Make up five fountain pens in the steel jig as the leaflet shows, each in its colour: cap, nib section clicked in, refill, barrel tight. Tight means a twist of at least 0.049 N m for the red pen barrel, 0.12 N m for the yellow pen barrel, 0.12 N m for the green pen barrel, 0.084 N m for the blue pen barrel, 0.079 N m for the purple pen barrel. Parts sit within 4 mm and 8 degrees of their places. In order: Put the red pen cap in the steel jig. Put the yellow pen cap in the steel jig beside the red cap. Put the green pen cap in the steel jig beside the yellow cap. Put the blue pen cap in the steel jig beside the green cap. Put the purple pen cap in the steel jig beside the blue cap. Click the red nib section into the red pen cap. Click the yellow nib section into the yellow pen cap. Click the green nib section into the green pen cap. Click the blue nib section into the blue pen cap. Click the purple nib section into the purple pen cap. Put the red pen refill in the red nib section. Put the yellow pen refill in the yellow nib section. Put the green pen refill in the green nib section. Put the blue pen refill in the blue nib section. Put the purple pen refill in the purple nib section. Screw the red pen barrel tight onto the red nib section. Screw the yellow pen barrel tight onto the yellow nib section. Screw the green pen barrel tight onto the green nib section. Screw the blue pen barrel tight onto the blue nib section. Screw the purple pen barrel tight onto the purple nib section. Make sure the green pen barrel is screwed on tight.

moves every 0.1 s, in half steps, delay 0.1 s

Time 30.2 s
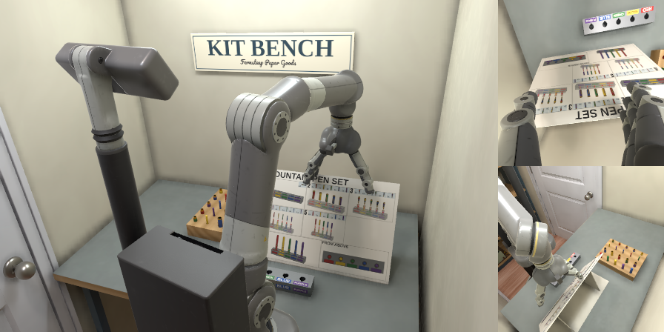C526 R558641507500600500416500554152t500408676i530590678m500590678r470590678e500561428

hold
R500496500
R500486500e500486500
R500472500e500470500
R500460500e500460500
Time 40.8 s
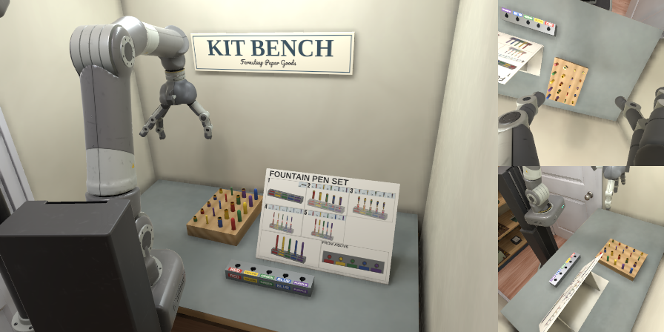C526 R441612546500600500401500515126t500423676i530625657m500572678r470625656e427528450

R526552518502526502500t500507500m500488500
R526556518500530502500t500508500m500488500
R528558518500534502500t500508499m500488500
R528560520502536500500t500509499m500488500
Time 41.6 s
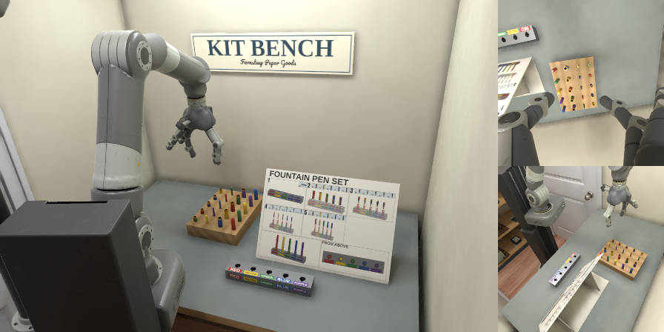C526 R453636554498600501420497560079t500440676i530625657m500543678r470625656e432533464

R526558518504538502500t500509500m500490500
R526560518504538500500t500512500m500495500
R528560518502538500500t500512500m500496500
R526560520502536502500t500512500m500498500
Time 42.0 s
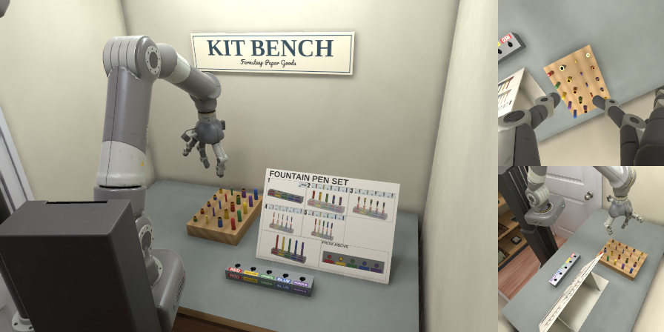C526 R459650558497600503441496581056t500452676i530625657m500531678r470625656e434537471

R526558518504534500500t500512500
R525556516504532500500t500502499i500499501m500495499r500499501
R521554514504528500500t500509498i500495505m500484496r500495505
R519550514502522500500t500502500i500499500m500499500r500499500
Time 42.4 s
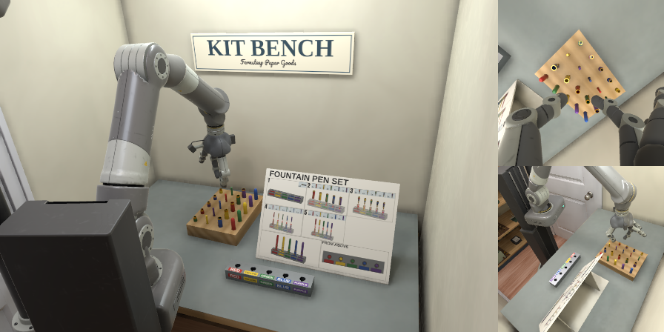C526 R464663562498600505465494594041t500464676i530625657m500528678r470625657e436543480

R515544511502518500500t500509499i500497502m500493498r500497502
R511534507502514500500t500502501i500503497m500509502r500503497
R508526503502510500500i500503498r500503498
R506518503502506500500
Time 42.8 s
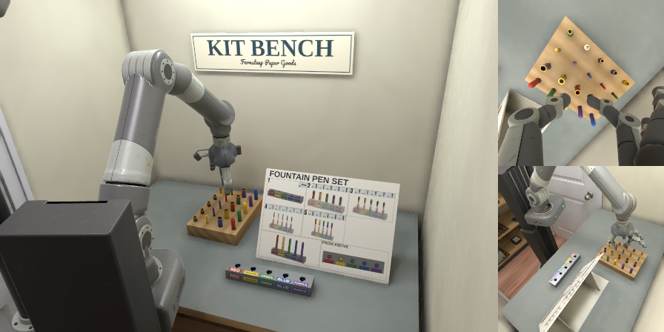C526 R468673565498600506480494598028t500470675i530622659m500521676r470622659e438548486

R502512502
hold
hold
hold
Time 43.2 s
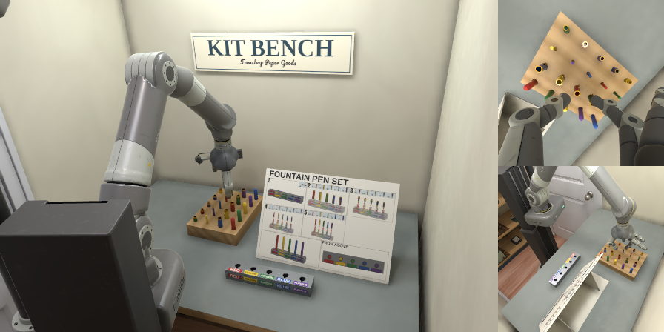C526 R469676566498600507482493598036t500469676i530625657m500529678r470625657e438549487

hold
R508516499t500504500m500496500
R514532497t500505500m500495500
R518550496t500505500
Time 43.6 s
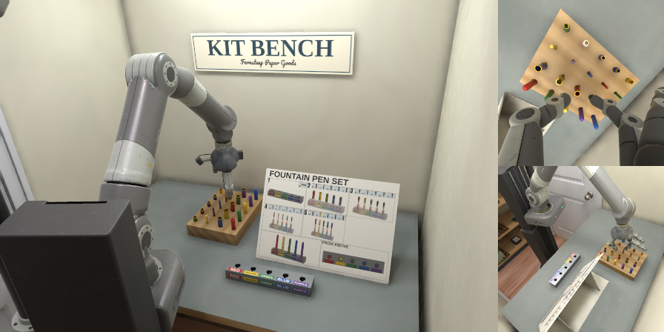C526 R470678565499600507482493598033t500470676i530625657m500527678r470625657e439549487

R514560497t500503499m500497499
R508554497t500509497i500497503m500487496r500497503
R502540500t500503499i500499500m500496499r500499500
R500522500t500507498i500497502m500490497r500497502
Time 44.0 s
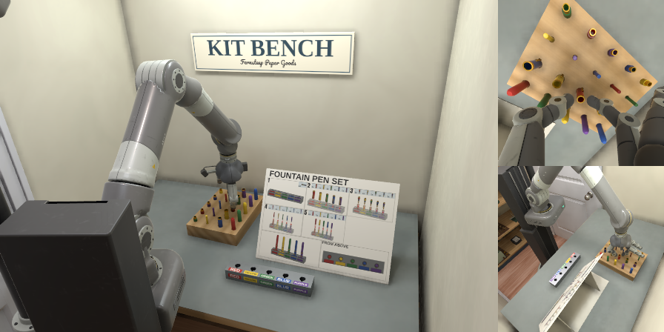C526 R472689565498600506482493598017t500477674i530623658m500518676r470623658e442555492

Rt500498502i500502498m500506503r500502498
hold
Rt500496502
hold
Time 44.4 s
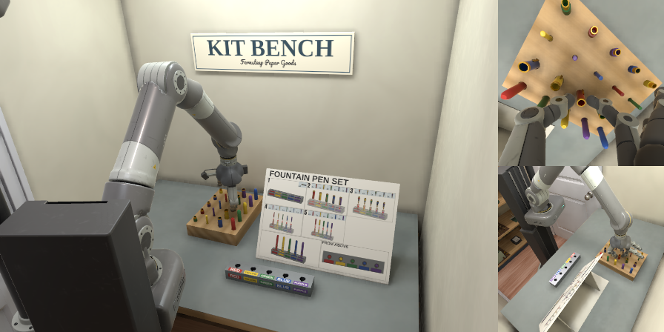C526 R472691565499600507482493598021t500476676i530624657m500521678r470624657e443556493

Rt500504500m500495500
R500498500t500505500
Rt500506500m500494500
Rt500505500m500494500
Rt500505500m500494500
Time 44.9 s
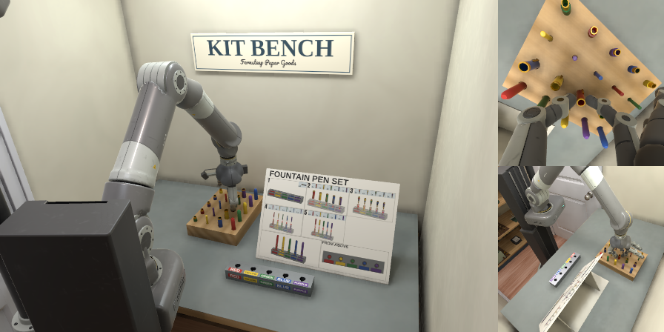C526 R472691565499600507482493598014t500480676i530625657m500517679r470625657e443556493

Rt500503499i500499501m500495498r500499501
Rt500506497i500494505m500490495r500494505
Rt500509496i500493506m500485493r500493506
Rt500509496i500492506r500492506
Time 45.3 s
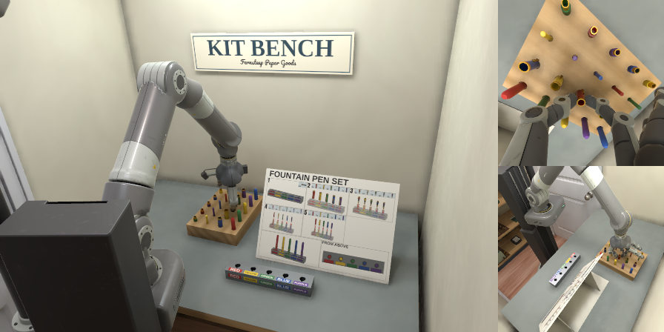C526 R472691565499600507482493598011t500481676i530623658m500516679r470623658e443556493

Rt500510496i500492506m500485494r500492506
Ri500492506r500492506
Ri500492505r500492505
R500498500i500492505r500492505
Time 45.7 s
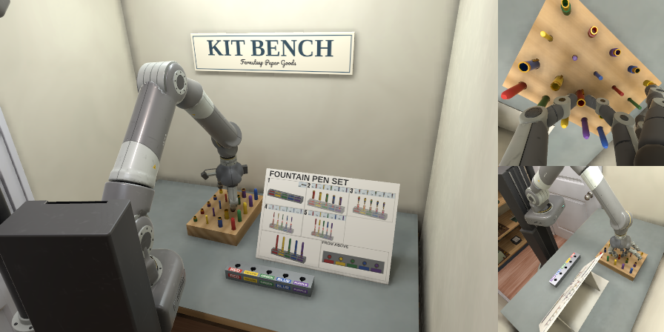C526 R472691565499600507482493598009t500482676i530613666m500515678r470613666e443556493

R500486500i500492505r500492505
R500470500i500492505r500492505
R500448498500496500500i500492504r500492504
R499432492500486500500
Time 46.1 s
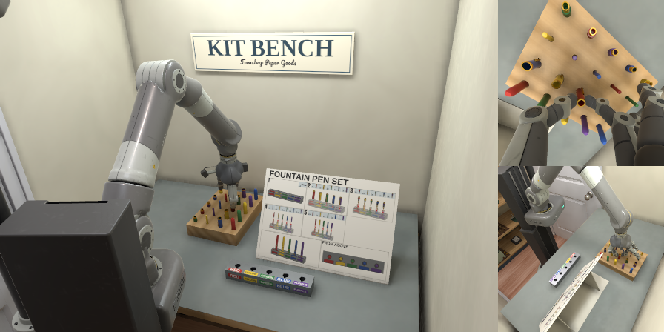C526 R472688565499600507482493598009t500482676i530603672m500515678r470603672e442554492

R502418474500470500500i500495502r500495502
R506416449500456500500
R509436415498444500500
R510468389498434500500
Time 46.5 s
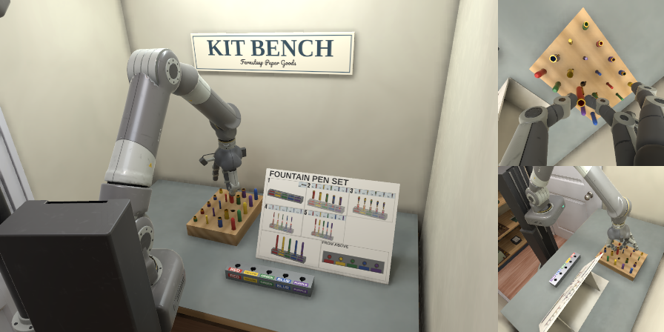C526 R473671559498600507462492592009t500482676i530596675m500515678r470596675e442545480

R511496375498424500500
R511514371498420500500
R511520369498420500500
R511522369498420500500
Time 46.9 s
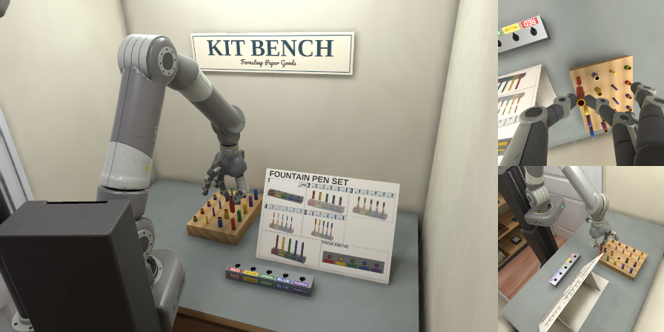C526 R475668533495600505419493558009t500482676i530596676m500515678r470596676e444535463

R509524371498424500500
R509528375498430500500
R509538391498442500500
R507546413496454500500
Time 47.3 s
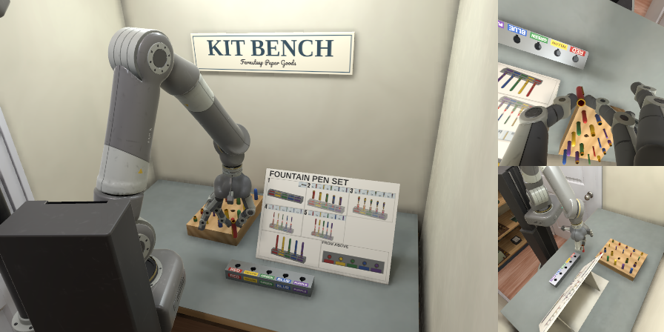C526 R477673505494600502400493503009t500482676i530596676m500515678r470596676e444530449

R505544447496470500500
R502534478498484500500
R499520492
hold
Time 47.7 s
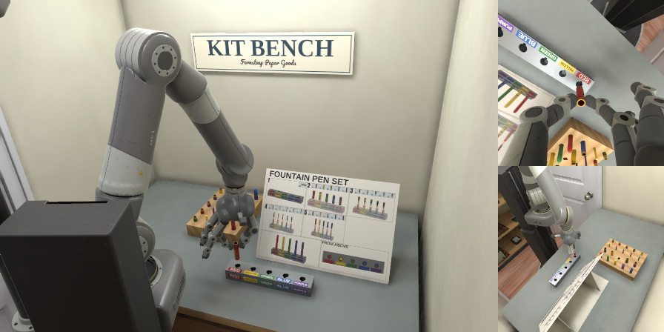C526 R478682492493600499403493478009t500482676i530596676m500515678r470596676e449531449

R500500500500500500500
hold
hold
R500510500500484502500
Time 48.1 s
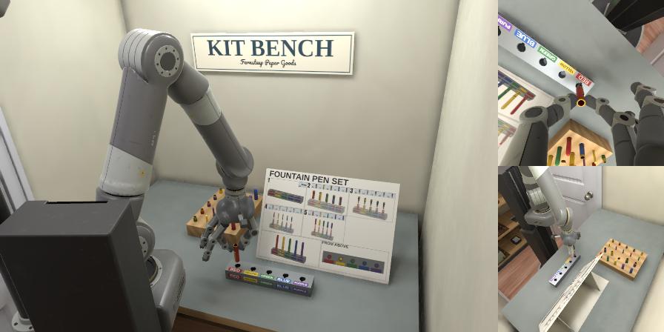C526 R478683492493600499403493477009t500482676i530596676m500515678r470596676e449532449

R502520500500470502500
R502518500500478502500
R500510500
hold
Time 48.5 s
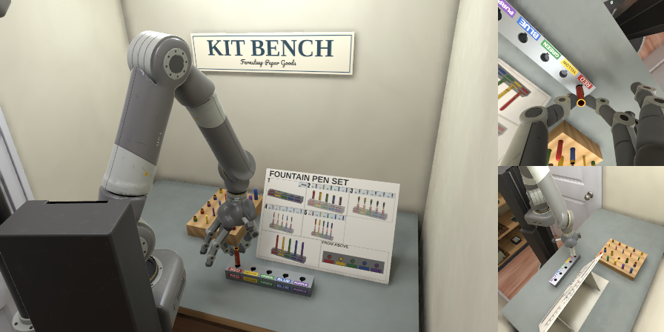C526 R478686492492600498407492464009t500482676i530596676m500515678r470596676e453533451

hold
hold
R500502500
R500504500e497502508
R500508500
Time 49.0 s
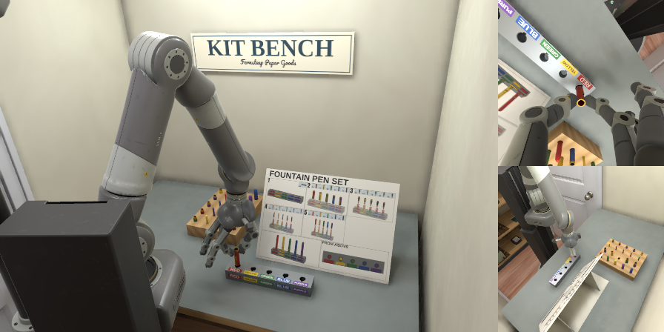C526 R478687492492600498407492463009t500482676i530596676m500515678r470596676e453534451

R500512500
R500518500
R500524500
R500526500
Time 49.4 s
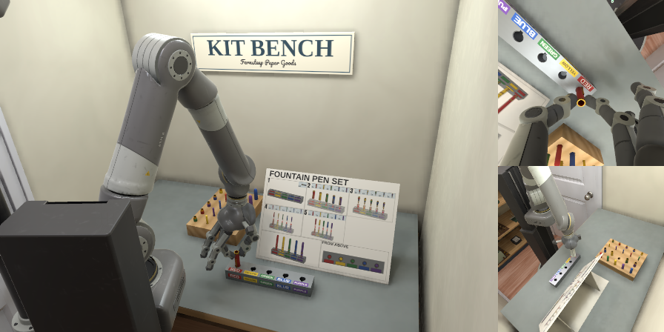C526 R478690492492600498407492463009t500482676i530596676m500515678r470596676e455535454

R500526500e527514508
R500516500e520508500
hold
hold
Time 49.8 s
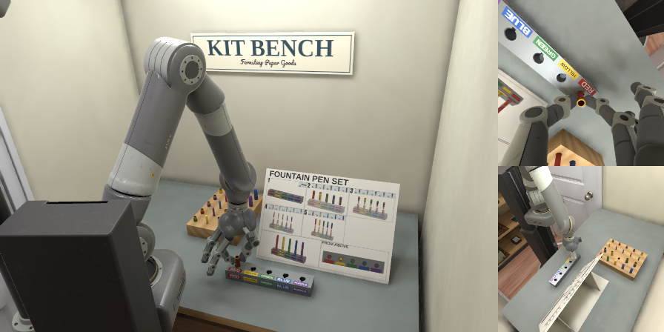C526 R478695492492600498407491464009t500482676i530596676m500515678r470596676e459538456

hold
Rt500507498i500499501m500488496r500499501
R500498500t500502499i500499500m500496499r500499500
Rt500499500i500500499m500501500r500500499
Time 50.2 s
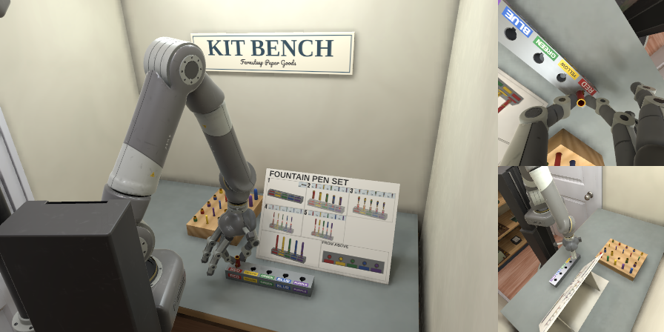C526 R478695492492600498407492463010t500482676i530595676m500515678r470596676e459538456

R500496500t500498500i500501500m500502500r500501500
R500484500t500497500i500501500m500503500r500501500
R500470502t500496500m500504500
R497458508500508500500t500490500i500514493m500510499r500514493
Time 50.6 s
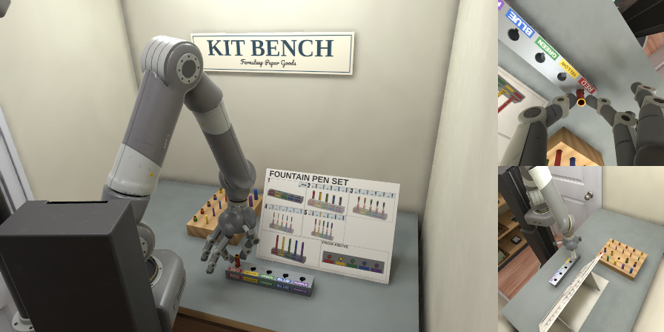C526 R478692492492600498407492463016t500479676i530596676m500518679r470596676e458537455

R494454525500520500500t500492500i500519489m500508499r500519489
R491460557500544500500i500518489r500521486
R485470588500566500500i500513490m500502500
R481480600498580500500i500510492r500510492
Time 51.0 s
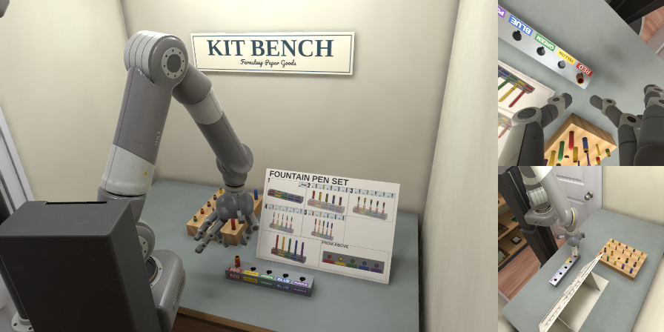C526 R477683501492600500401492488032t500471676i530615665m500527678r470616664e451533452

R481486602498586500500i500507494r500506495
R482490598500588500500i500505496
R482492596502588498500r500502498
R482492598500590498500
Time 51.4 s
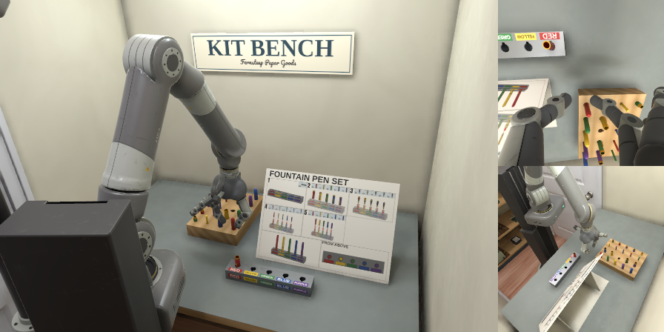C526 R473680523493600504414493551032t500471676i530624657m500527678r470623658e447536462

R481492600500590500500
R482498598502580500500
R482504594502570500500
R486512571502552500500
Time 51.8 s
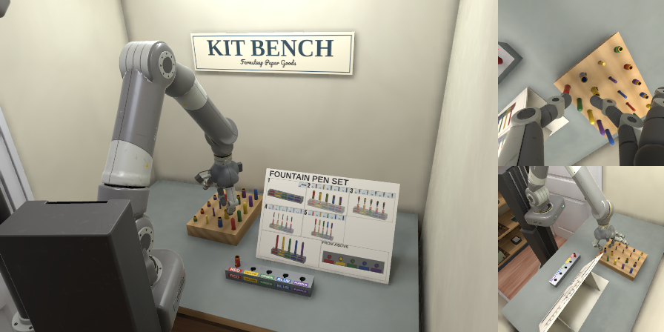C526 R469679545497600506463493593032t500471676i530625657m500527678r470624657e441541475

R491520541500530500500
R497516516502512500500
hold
R500500498502500500500
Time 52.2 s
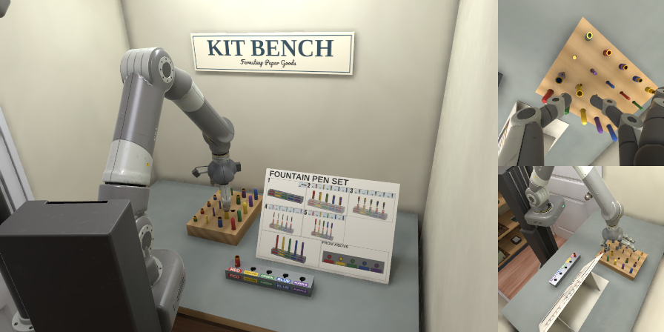C526 R467682553498600507483493598032t500471676i530625657m500527678r470624657e438546483

hold
Rt500502500m500499500
R500510500t500505500m500496500
R500522500t500505500
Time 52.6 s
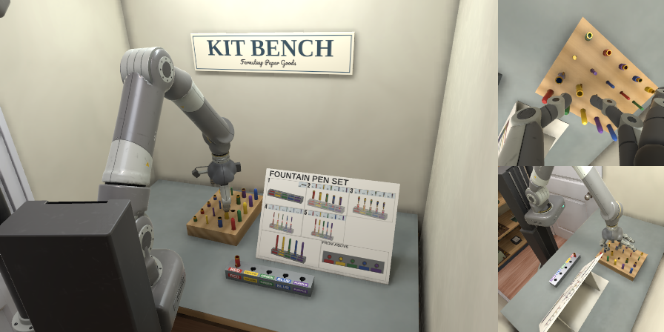C526 R467682553498600507483493598032t500471676i530625657m500527678r470624657e438545483

R500532500t500505500m500496500
R500536500t500505500m500496500
R502528500t500505500m500496500
R502518498t500505500m500496500
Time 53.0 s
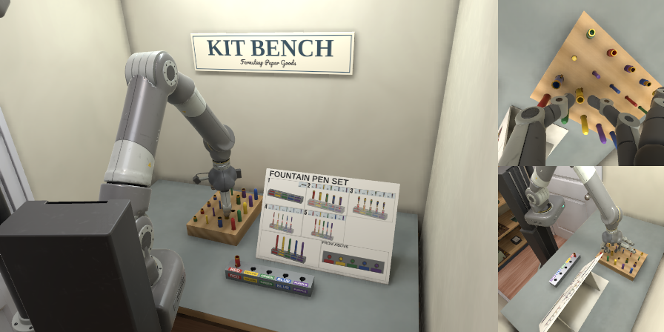C526 R467689553498600507483493598020t500478676i530625657m500521678r470624657e439548486

R500508500t500505500m500496500
R500502500t500505500m500496500
R500500500t500501500m500499500
Rt500503499i500499501m500495498r500499501
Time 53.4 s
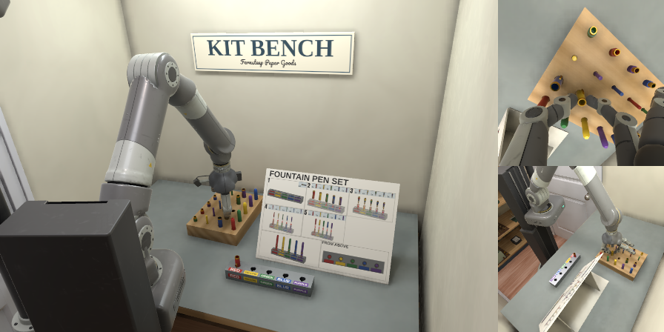C526 R467691553498600507483493598013t500482676i530625657m500518678r470624657e440550487

Rt500506497i500496504m500490496r500495505
Rt500509496i500492507m500485494r500493506
R500490500i500491507r500493506
R500476500t500509497i500492507r500492506
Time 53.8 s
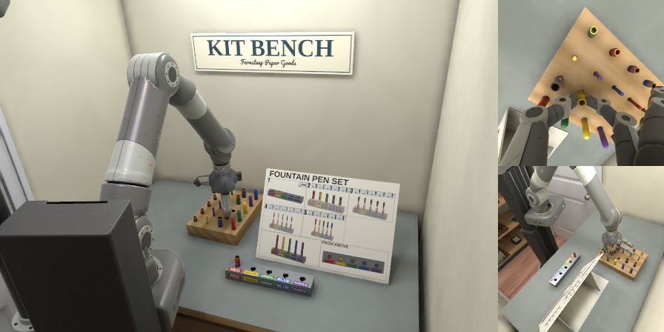C526 R467691553498600507483493598010t500483675i530619662m500517677r470619662e440550487

R500458500500496500500i500492506r500492506
R500442498500492500500i500492505r500492506
R505426486500478500500i500492505r500492505
R511416467498462500500r500493505
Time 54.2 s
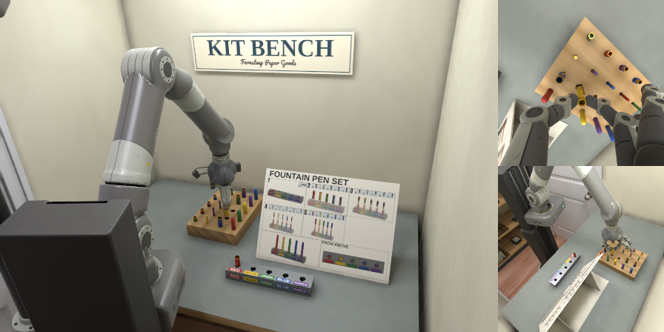C526 R467680553498600507477492597010t500483676i530608670m500517677r470610669e438545482

R523430440498448500500i500494504r500494503
R532458411500436500500
R537490394500428500500i500496502r500499500
R541512388498424500500i500500499r500496502
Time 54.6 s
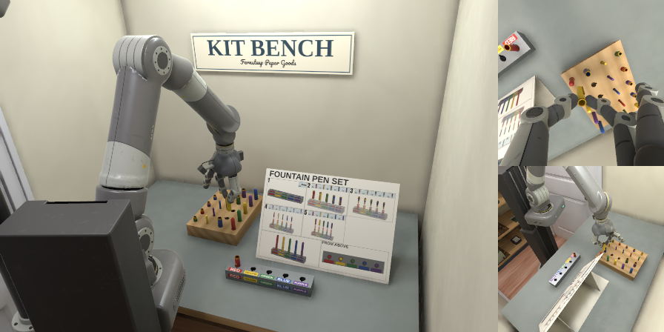C526 R472668537496600507439492579010t500483676i530602674m500517677r470603673e440536467

R541522388498422500500i500500499r500494503
R539526390498422500500i500497501
R541526388498424500500i500494503
R540528386498426500500i500494503r500497501
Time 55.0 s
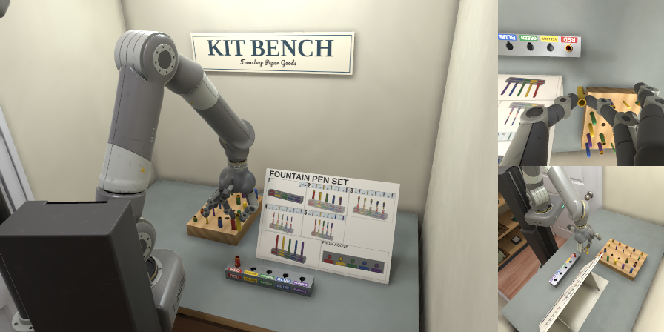C526 R481673512493600503405493530010t500483676i530600674m500517677r470598675e446533456

R537530392498434500500
R532534407498446500500
R524534432498462500500
R513530463498478498500e515506507
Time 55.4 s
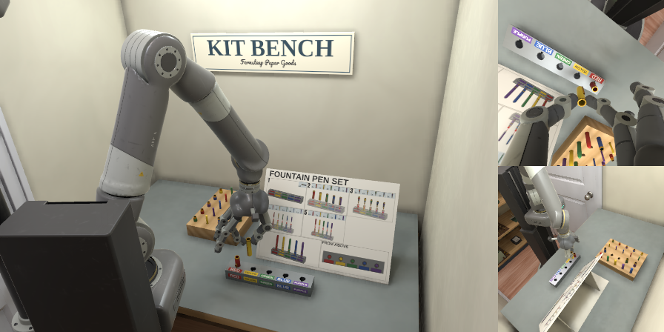C526 R488678492493600500401493488010t500483676i530595676m500517677r470595676e451532448

R505520486500490498500
R500508496
hold
hold
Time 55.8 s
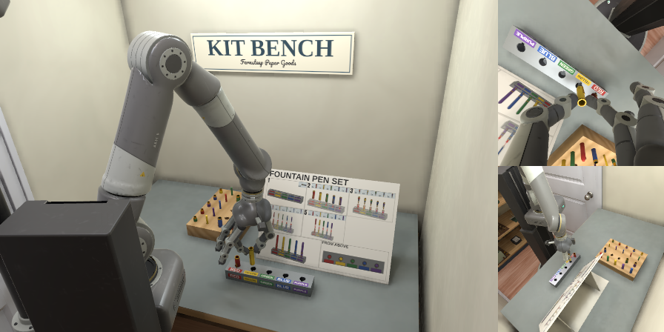C526 R490683487493600499403493478010t500483676i530595676m500517677r470595676e454533449

hold
R502510502498488502500
R504520502500476504500e532512501
R504520500500482502500e532512495
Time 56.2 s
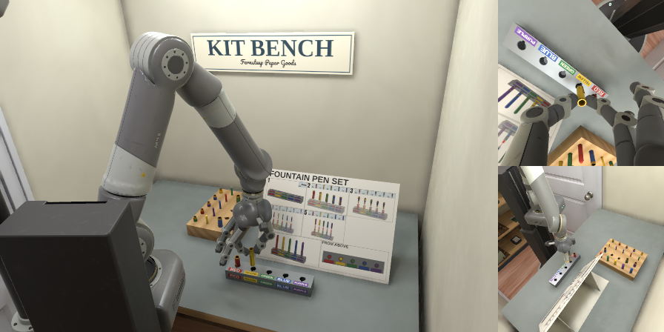C526 R490684487492600498404492471010t500483676i530595676m500517677r470595676e455534450

R502512498e518506494
R498504500
hold
hold
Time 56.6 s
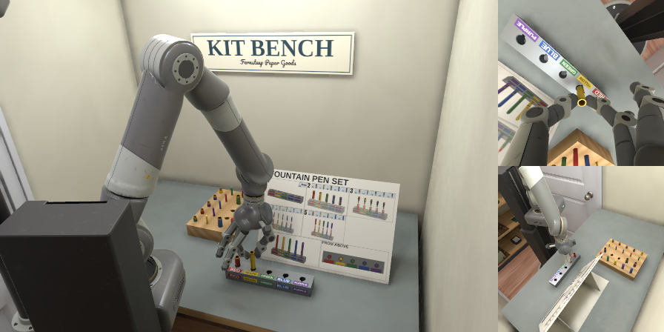C526 R491687487492600497406492467010t500483676i530595676m500517677r470595676e459535449

hold
R500502500
R500504500
R500508500e514504495
R500510500e518506494
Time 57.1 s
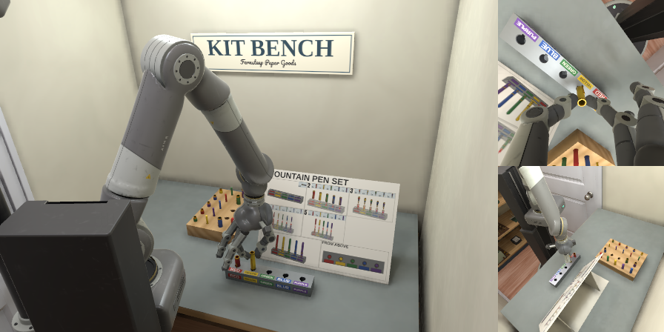C526 R491687487492600497406492467010t500483676i530595676m500517677r470595676e459536449

R500518500e520510500
R498524500e522512504
R500526500e526514504
R500526500
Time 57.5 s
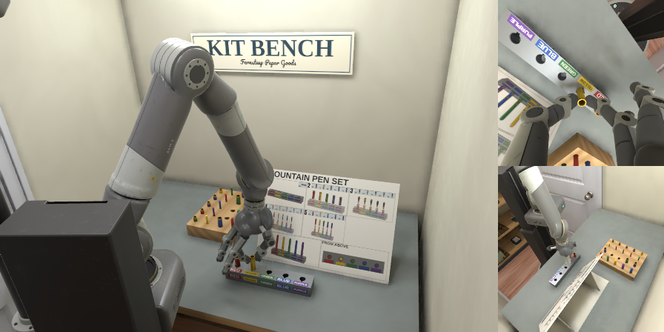C526 R491692487492600497406492467010t500483676i530595676m500517677r470595676e464538449

R500516500
hold
hold
hold
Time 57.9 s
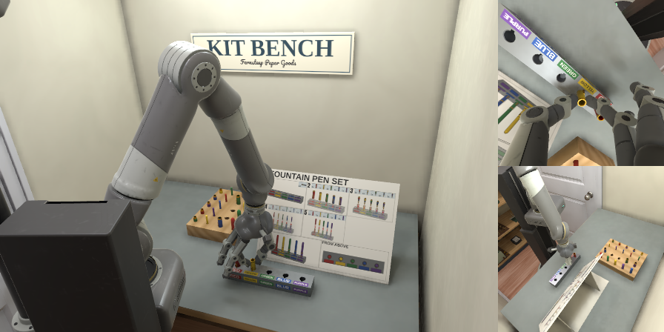C526 R491695487492600497406492467010t500483676i530595676m500517677r470595676e467540450

Rt500506497m500490496
R500498500t500502499m500496499
Rt500499500m500501500
R500496500t500498500m500502500
R500484500t500497500m500503500
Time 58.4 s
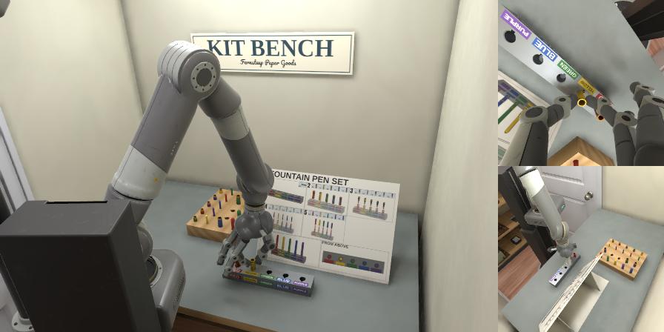C526 R491694487492600497406492467012t500482676i530595676m500518678r470595676e467539450

R498468502500502500500t500496500m500504500
R495456510500512500500t500490500i500515492m500509500r500514492
R488454527500526500500i500519489m500506500r500517491
R477462560500550500500i500518489m500504500r500517490
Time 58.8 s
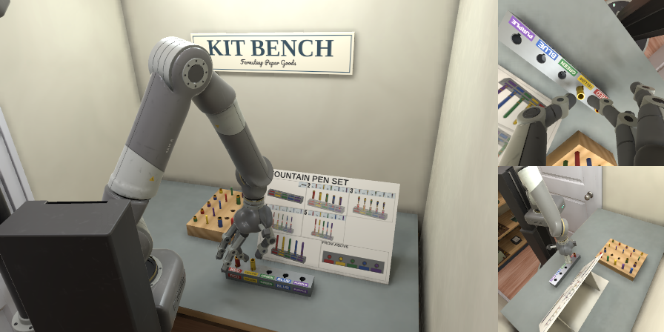C526 R490688488492600498405492470022t500478676i530598675m500523678r470598675e462536447

R467474587500572500500i500515489r500515490
R466484593500582500500i500512491r500513490
R471490587500584500500t500499500
R477494582500586500500i500504497r500505496
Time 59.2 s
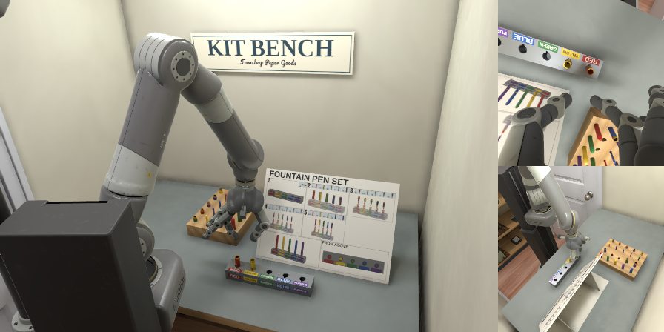C526 R484682505493600502402492519032t500471676i530620661m500527678r470620661e455535453

R479496580500588500500i500501499
R481496580502588500500
R485494578502588500500i500502498
R487494577500588500500r500501499
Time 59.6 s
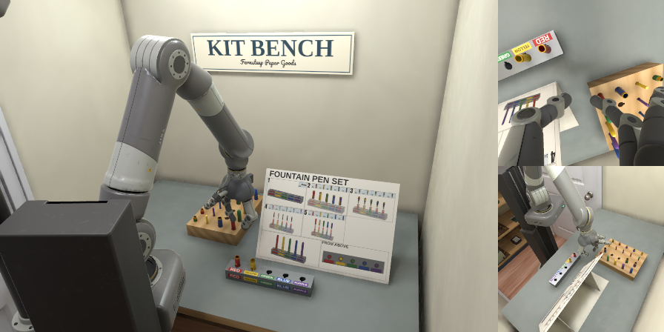C526 R479681523495600506436493576032t500471676i530623659m500527678r470624658e450537463

R489496579500586500500
R491494581502588498500
R491494581500590498500r500502498
R493494587500592500500
